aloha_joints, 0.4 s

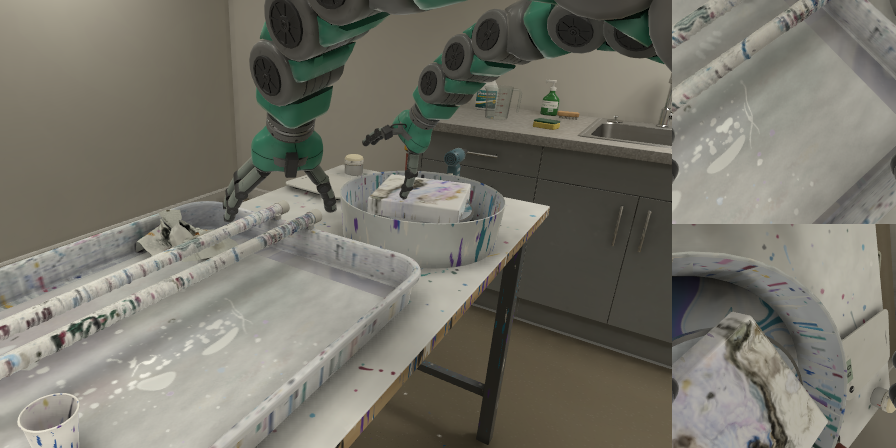R joints 26 7 -20 21 44 12 -10, 764 -324 188, 59 -18 -79, 75 -23 61, 126, tips 0 -75 145, 12 74 147, -12 74 147. L joints -17 7 12 20 -9 18 56, 695 101 230, 39 -29 -87, -64 -77 -3, 126, tips 0 75 146, 12 -74 147, -12 -74 147. Camera 219 623 489, 54 -75 -38, -81 -59 2
[-0.291, 0.114, 0.212, 0.352, -0.154, 0.308, 0.981, 1.00, 0.000, 0.075, 0.146, 0.012, -0.074, 0.147, -0.012, -0.074, 0.147, 0.458, 0.126, -0.341, 0.371, 0.771, 0.202, -0.170, 1.00, 0.000, -0.075, 0.145, 0.012, 0.074, 0.147, -0.012, 0.074, 0.147]

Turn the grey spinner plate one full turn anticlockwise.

[-0.291, 0.114, 0.212, 0.352, -0.154, 0.308, 0.981, 1.00, 0.000, 0.075, 0.146, 0.012, -0.073, 0.146, -0.012, -0.074, 0.147, 0.441, 0.129, -0.346, 0.376, 0.779, 0.192, -0.160, 1.00, 0.000, -0.075, 0.146, 0.012, 0.074, 0.147, -0.012, 0.074, 0.147]
